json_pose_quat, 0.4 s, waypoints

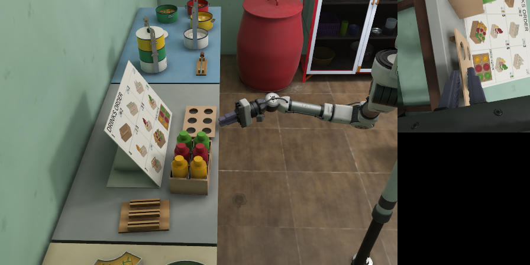R 788 108 28, 56 81 -16, 9 13 99, 14. Base. Camera 97 1175 1065, 46 -60 -65, -81 -58 -3
{"arm": {"position": [0.788, 0.108, 0.028], "rotation": [0.193, 0.227, 0.727, 0.619], "gripper": 0.014}, "base": [0.000, 0.000, 0.000]}

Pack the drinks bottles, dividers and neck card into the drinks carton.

{"arm": {"position": [0.798, 0.124, 0.021]}}
